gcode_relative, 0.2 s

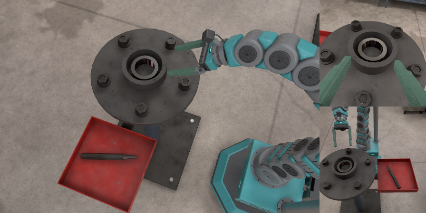R 548 -59 983, 81 8 -58, 9 -100 0, 80. Camera 434 361 1666, 14 -36 -92, -93 -36 -1

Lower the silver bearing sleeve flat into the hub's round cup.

M2
